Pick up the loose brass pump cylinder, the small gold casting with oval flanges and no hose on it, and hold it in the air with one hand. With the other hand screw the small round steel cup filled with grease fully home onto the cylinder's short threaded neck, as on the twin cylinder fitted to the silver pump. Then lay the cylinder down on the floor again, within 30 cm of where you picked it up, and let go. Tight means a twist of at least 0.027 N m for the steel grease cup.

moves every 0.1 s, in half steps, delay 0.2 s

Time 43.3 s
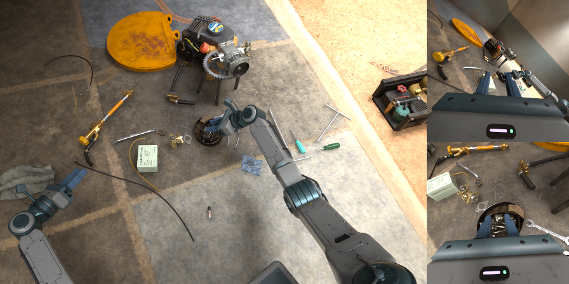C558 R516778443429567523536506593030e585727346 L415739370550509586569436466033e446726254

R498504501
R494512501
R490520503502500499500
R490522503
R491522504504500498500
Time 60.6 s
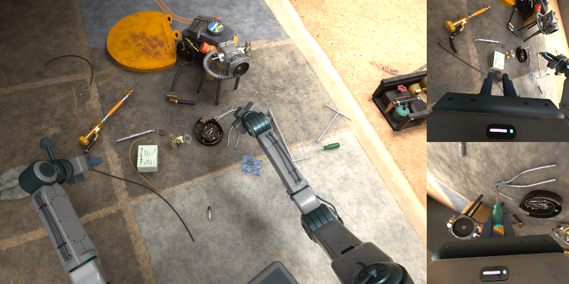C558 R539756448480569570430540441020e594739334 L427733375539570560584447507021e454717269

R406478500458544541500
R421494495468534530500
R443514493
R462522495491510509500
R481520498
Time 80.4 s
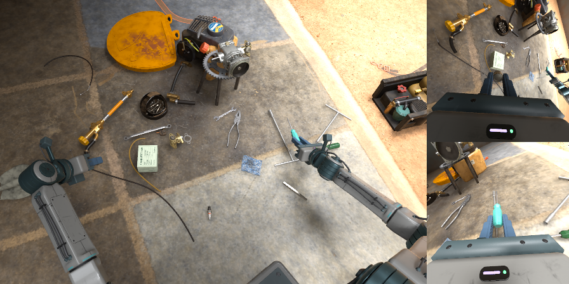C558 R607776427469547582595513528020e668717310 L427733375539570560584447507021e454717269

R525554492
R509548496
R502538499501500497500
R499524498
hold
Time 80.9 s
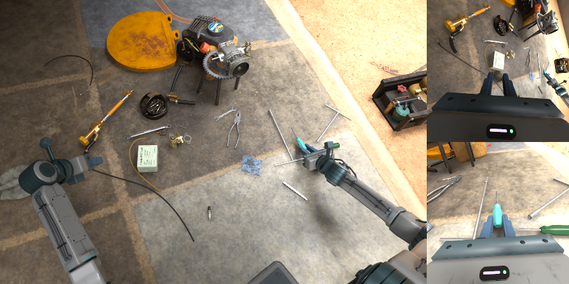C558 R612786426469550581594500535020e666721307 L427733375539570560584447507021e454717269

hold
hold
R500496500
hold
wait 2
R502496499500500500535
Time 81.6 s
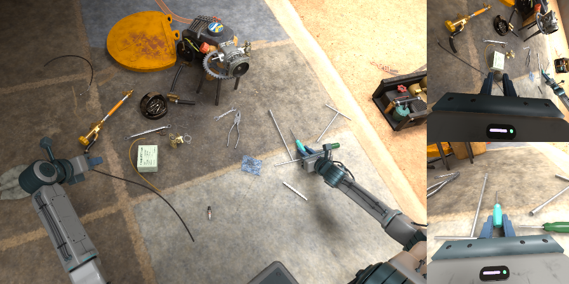C558 R612788426470550581594500535020e665723307 L427733375539570560584447507021e454717269

hold
hold
hold
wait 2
R502488495
R504474487
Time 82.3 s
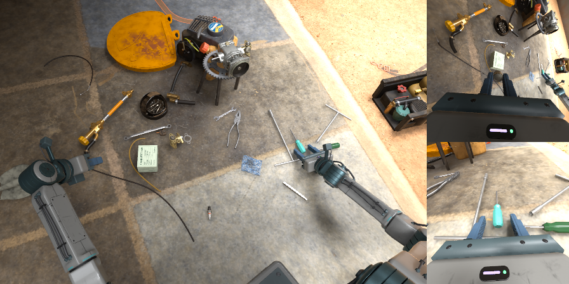C558 R612788426470550581594500535055e665723307 L427733375539570560584447507021e454717269

R498454487504502503500
R486434498508510507500
R455426522513518512500
R421434556515526517500
R391448577513530522500
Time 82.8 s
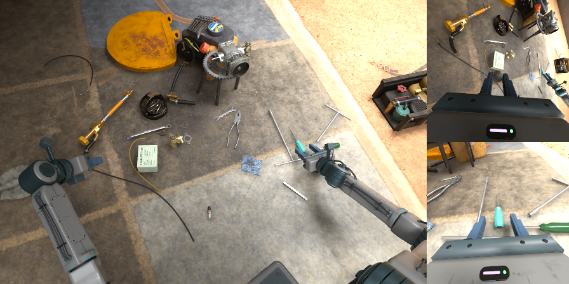C558 R611782425471548583595501532055e668718308 L427733375539570560584447507021e454717269

R370462585509530522500
R355468582503528519500
R347474575497524517500
R342476568491518513500
R340476560488514511500
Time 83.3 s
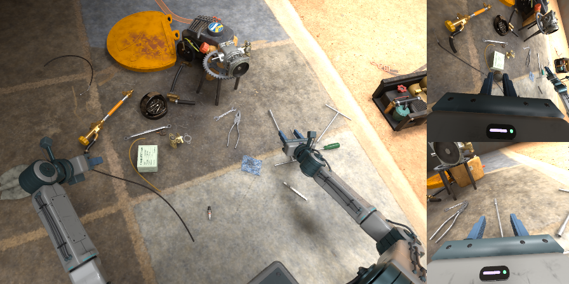C558 R589773440483539590598512514055e640739314 L427733375539570560584447507021e454717269

R337472555483510506500
R337466550480506505500
R337458546479500502500
R339450541479496497500
R339444532478492496500
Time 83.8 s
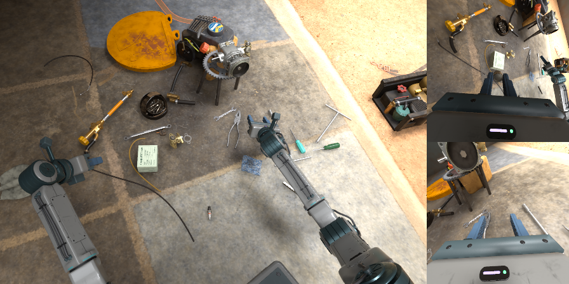C558 R558769452488547587598519503055e604744326 L427733375539570560584447507021e454717269

R340438524476490492500
R339436509474484488500
R339440491472480485500
R342456465469474482500
R345480437467468479500
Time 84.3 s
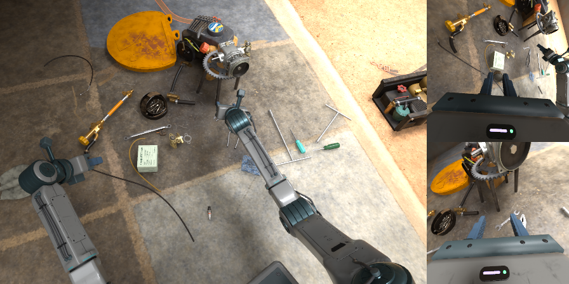C558 R525758458485562577599515507055e574734337 L427733375539570560584447507021e454717269

R359506414466464477500
R375530397466464477500
R395544394469466478500
R414548396470470481500
R434550408477474485500
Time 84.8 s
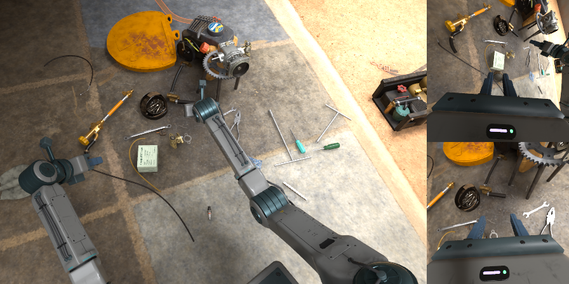C558 R497758444481580557596504526055e555726337 L427733375539570560584447507021e454717269

R452552426481480489500
R468552449487486493500
R484548472
R491536487
R497522495
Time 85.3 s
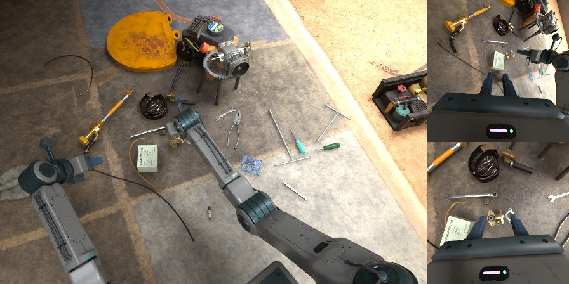C558 R485769428481589542592500540055e548727332 L427733375539570560584447507021e454717269

hold
hold
hold
hold
hold
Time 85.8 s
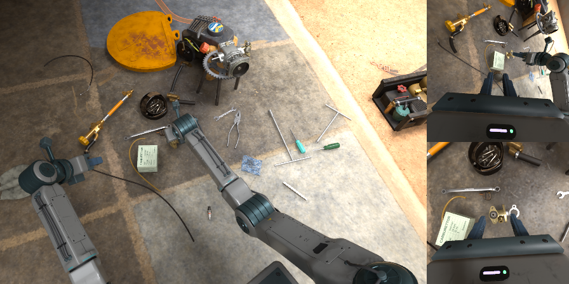C558 R484773427481589542591500541055e548727332 L427733375539570560584447507021e454717269

hold
R501496502
hold
hold
hold
R500496500500500500519
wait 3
R500500500
R499514503
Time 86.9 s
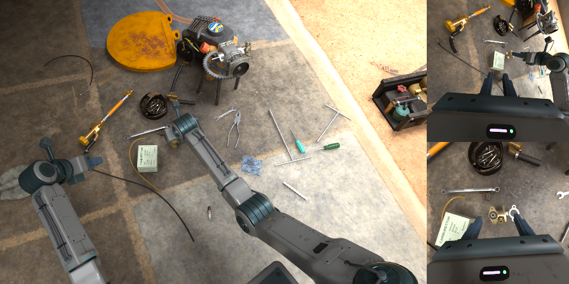C558 R484773427481589542591500541074e548727332 L427733375539570560584447507021e454717269

R497530508
R496544511
R497552513
R496550511500498500500
R496542511
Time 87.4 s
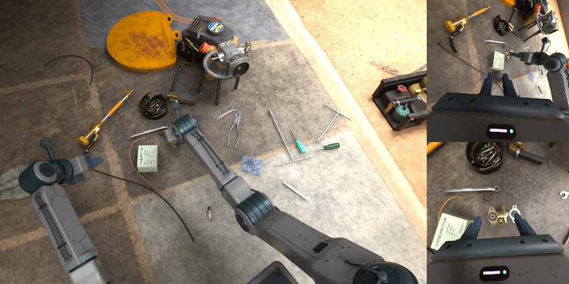C558 R484778429481589541591500541074e547725333 L427733375539570560584447507021e454717269

R497532508
R498526505
hold
hold
R500500500
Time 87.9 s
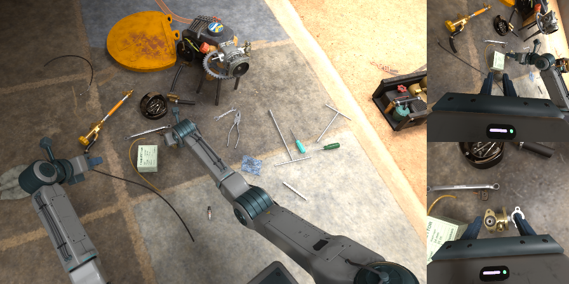C558 R483786431481589541591500542074e546721336 L427733375539570560584447507021e454717269

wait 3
R502496499500500500460
R502496499500500500460
R502496499500500500460
hold
hold
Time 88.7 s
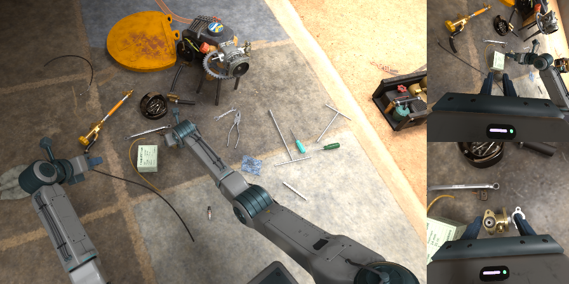C558 R483787431481589541591500542074e546721336 L427733375539570560584447507021e454717269

R500498500500500500460
R499498498500500500490
R499496498500500500490
R499484498500500500490
R499464498500502500500
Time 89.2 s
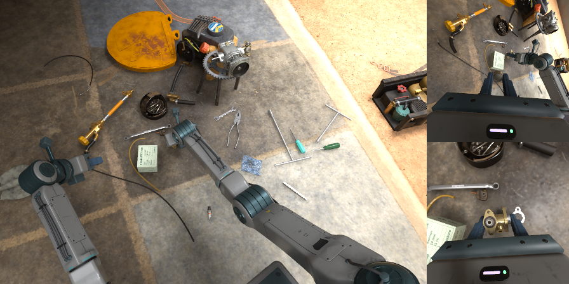C558 R483787431481589541591500542053e546721336 L427733375539570560584447507021e454717269

R500438496499516503500
R502420486496542504500
R506416472493570508500
R511420463494592510500
R520442454494602510500
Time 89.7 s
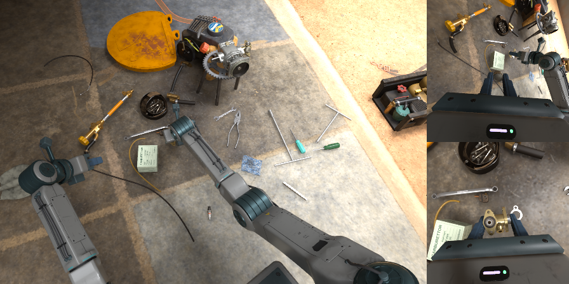C558 R483777429486590542597503525053e545723333 L427733375539570560584447507021e454717269

R523470444494606505500
R531498437496600500500
R535518431496592493500
R537530430497584490500
R537534430498576487500
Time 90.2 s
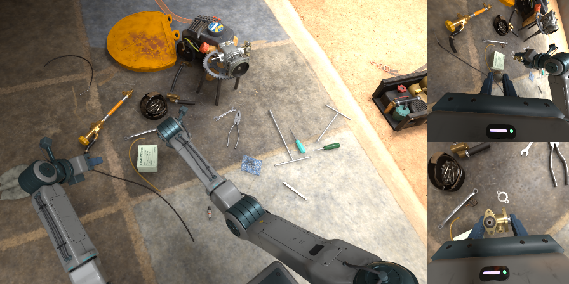C558 R488772418512591539591506458053e540725328 L427733375539570560584447507021e454717269

R532536439501564488500
R525540452504548489500
R517540467503532492500
R511540481502518495500
R505536493
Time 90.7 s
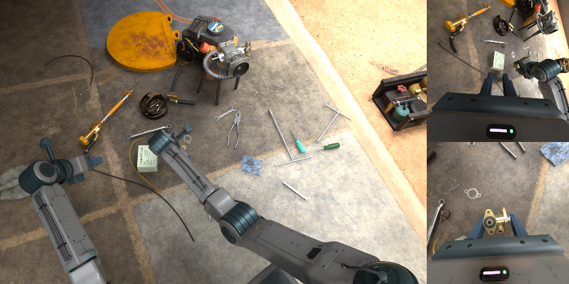C558 R494780407533589530566500425053e536725324 L427733375539570560584447507021e454717269

R501530497
R500522500
hold
hold
hold
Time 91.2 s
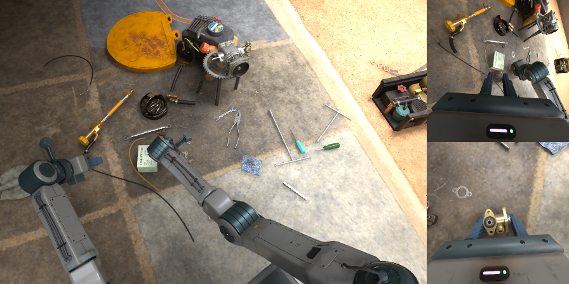C558 R494787406536589529563499423053e536724325 L427733375539570560584447507021e454717269

hold
R502498499500500500512
hold
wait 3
R500496500
R500496500496500506500
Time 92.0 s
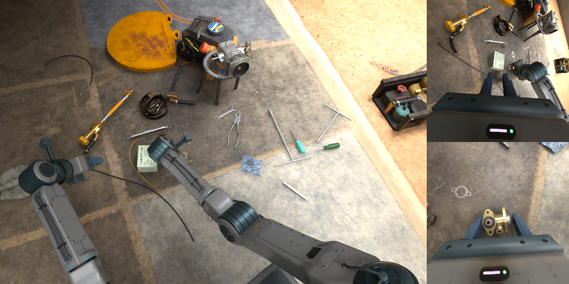C558 R495787406535589528563500423065e536724325 L427733375539570560584447507021e454717269

R499498498488498515500
R499500498478496527500
R496500497469494536500
R496498496464494540500
R496498497464494540500
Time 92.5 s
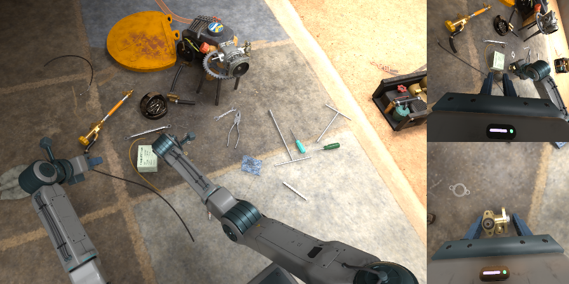C558 R494788406524595520565499424065e540725327 L427733375539570560584447507021e454717269

R496496497468496539500
R496494497472496534500
R496494497476496528500
R496494497482498522500
R500496500488498515500
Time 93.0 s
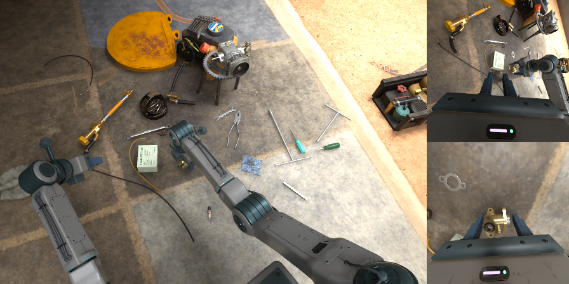C558 R493787405499600499567500426065e547725333 L427733375539570560584447507021e454717269

R499496498
R500496500496500504500
hold
hold
hold
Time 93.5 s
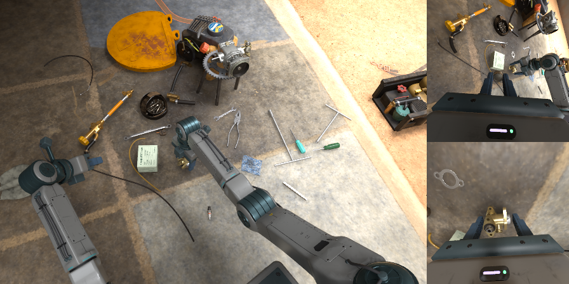C558 R493787405492599493568500427065e549725335 L427733375539570560584447507021e454717269

R502498499500500500460
R502496499500500500460
R502496499500500500460
R500496500500500500460
R500498500500500500490
R500498500500500500490
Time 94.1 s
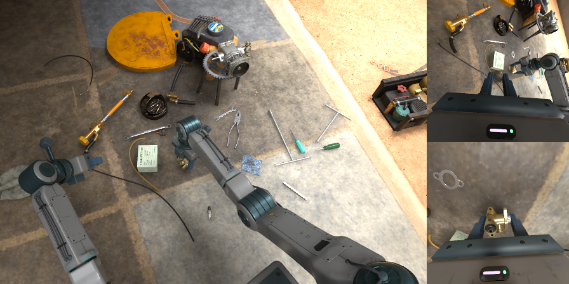C558 R493787405492599493568500426053e549725335 L427733375539570560584447507021e454717269

R500492500502500499490
R500470500 L503500501
R496442500503500501500 L505504506
R475410499505502506500 L507508510
R449392497510504511500 L508510512500498500500
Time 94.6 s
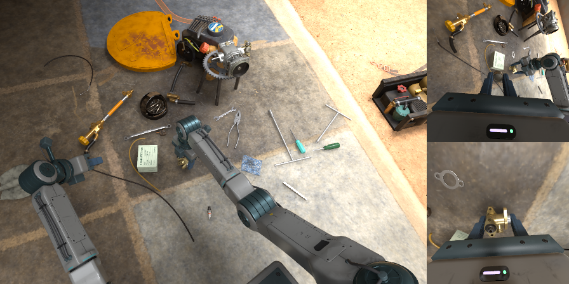C558 R493784405493600493568500426053e549725335 L428734376539570560584447507021e455717270

R411400493517508521500 L508510512499498498500
R379420487522510527500 L508510512
R359442477523514533500 L508510512499498498500
R351456472524516535500 L507510510
R358460466520516535500 L507510510
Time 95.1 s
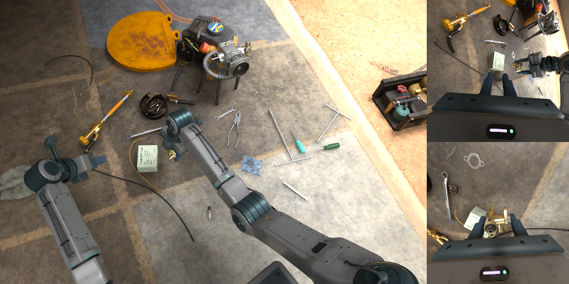C558 R476767403480598505563517424053e543725330 L429737378539570560584446508021e456716271

R367460466517514534500 L506508508499498498500
R381460468513512531500 L506508508
R394460472512512528500 L506506508
R411464475507510523500 L505506506
R424468478505508520500 L505504506
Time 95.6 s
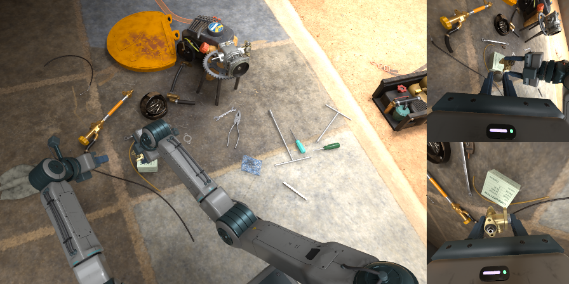C558 R450760397460590519549538422053e533724322 L430739380539570560583445509021e456715272

R441474480504506516500 L504504504500498500500
R454478485504504512500 L504502504
R472484489
R487490496502502504500
hold
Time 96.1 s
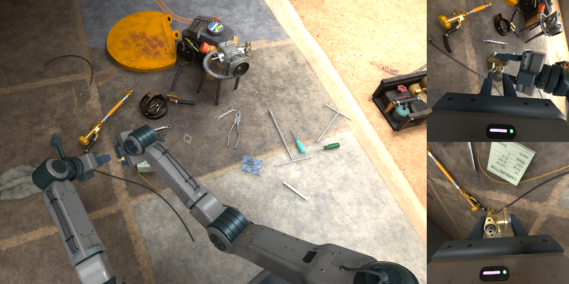C558 R438756394452585523541545421053e528722318 L431740381539570560583445510021e457715272

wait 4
L500496500
hold
hold
L504504507
L509514513501498497500
L513524522500496496500
L514530524502494495500
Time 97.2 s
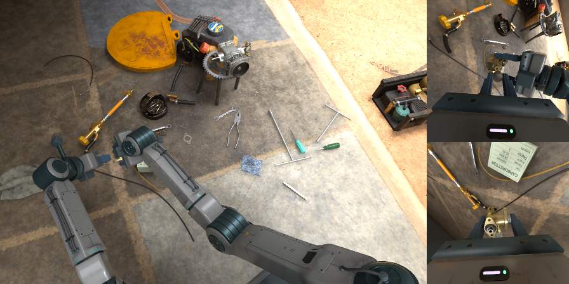C558 R437756394452584524540546421053e528722318 L431741382539570560583445510021e457714273

L513526522
L511520517502496499500
L509512513
L507508510500498500500
L505504506
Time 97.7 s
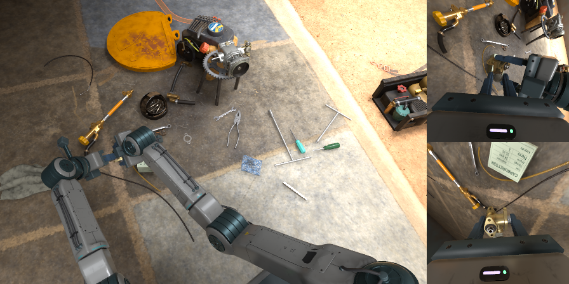C558 R437756394452584524540546421053e528722318 L434747386539568562581443512021e458713274

L504504504
L504502503
L504500503
R499494498 L504500503
hold
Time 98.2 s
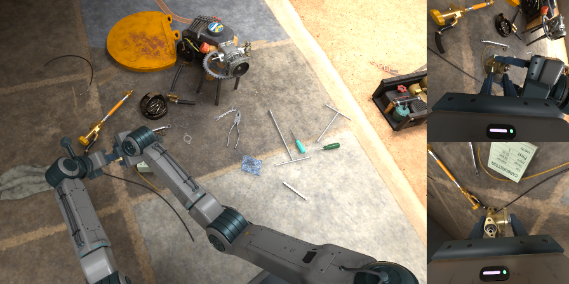C558 R437756394452584524540546421053e528722318 L435748387539568562581443512021e458712275

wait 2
R498492496 L503498501518530527500
L503498501535560556500
L503498501548584579500
L503498501555594587500
L503498501556598588500
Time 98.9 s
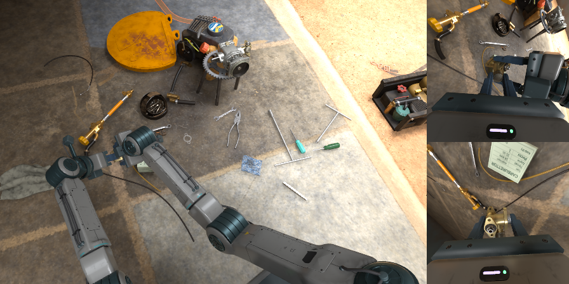C558 R437756394452584524540546421053e528721318 L435748388539568562590457491021e458712275

L503498501557598590500
L502498499557598590500
L502498499557598592500
L503498501557600592500
L501498502556600593500
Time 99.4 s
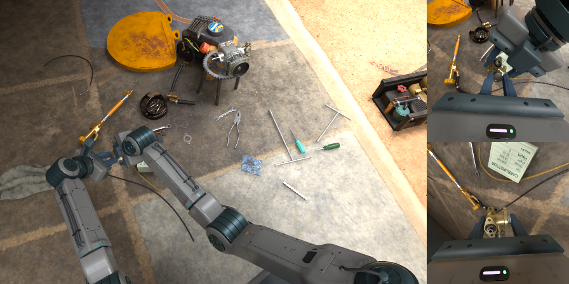C558 R437756394452584524540546421053e528721318 L435748388539568562568525431021e458712275

L501498502555598591500
L500498500557598590500
L502498499557598590500
L502496499557600592500
L500496500556600593500
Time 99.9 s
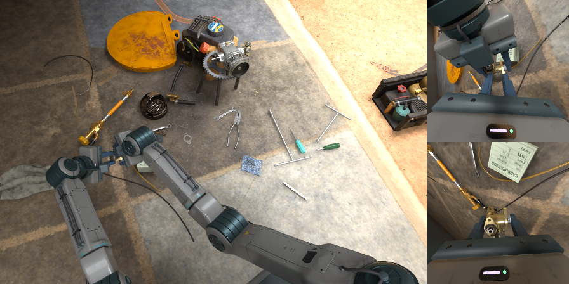C558 R437756394452584524540546420053e528721318 L435748387539568562484572432021e458712275

L500496500556600593500
L499496498555598591500
L499494498557598590500
L499494498557598590500
L499494498557598590500
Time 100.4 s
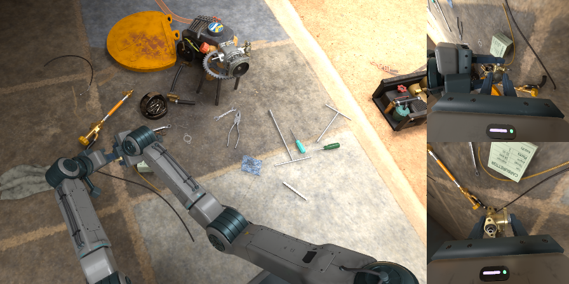C558 R437756394452584524540546420053e528721318 L435748387539568562415552496021e458712275

L499494498557598590500
L499494498553594588500
L501494497539568563500
hold
L502494499510516515500
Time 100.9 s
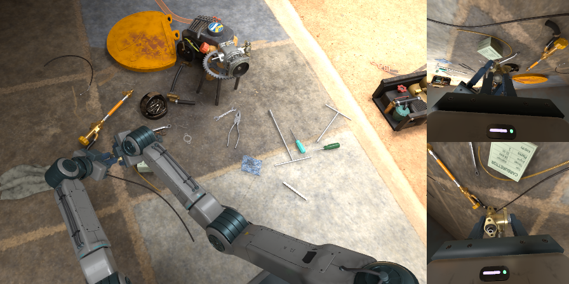C558 R437755394452584524540546421053e528721318 L434748387539568562424486563021e458712275

hold
hold
hold
hold
L499494498499500498510
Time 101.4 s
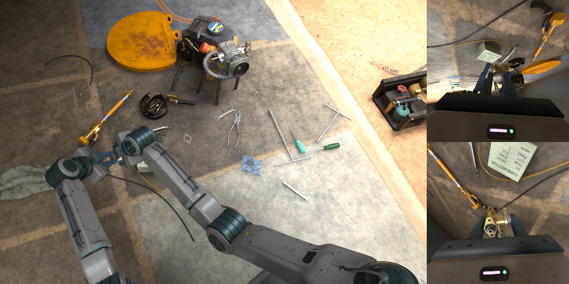C558 R437755394452584524540546421053e528722318 L435748387538568562433474570021e459713274

L499494498499500498509
hold
hold
hold
hold
L502498499491484487500
